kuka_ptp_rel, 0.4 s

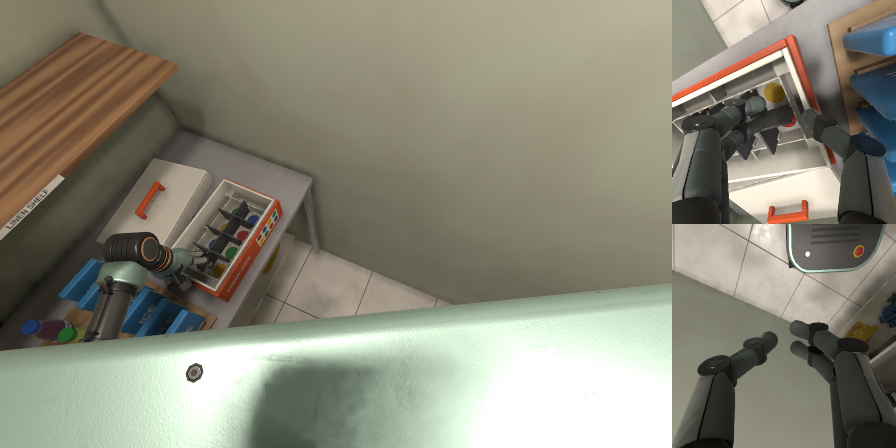R joints -43 0 109 0 -57 -90, 183 -237 854, 15 0 -99, -1 100 0, 12, tips 0 -15 146, 12 14 147, -12 14 147. L joints -12 26 99 30 -80 -53, 378 350 927, 10 -8 -99, -54 83 -13, 36, tips 0 27 145, 12 -26 146, -12 -26 147. Torso joints 945. Base. Camera 113 -5 1686, 44 -4 -90, -10 -100 0

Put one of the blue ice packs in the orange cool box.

R: GRIP(11.7)
L: PTP_REL {A1 -7.97, A2 8.02, A3 5.34, A4 6.97, A5 3.06, A6 -12.57}
L: GRIP(36.5)
